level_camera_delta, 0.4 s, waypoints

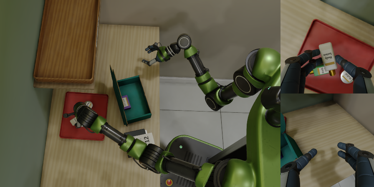R 123 1496 809, -69 67 26, 35 0 94, 51, tips 0 -34 145, 12 33 147, -12 33 147. L -235 1551 455, -25 97 -7, -29 -1 96, 30, tips 0 27 145, 12 -25 146, -12 -16 147. Base. Camera 2468, 5 93 36, 100 -6 0

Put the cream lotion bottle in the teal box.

R501500500500500500485t500508500i500492500m500492500 L604471441517504503485t500488497i500508498m500513495 B500500500
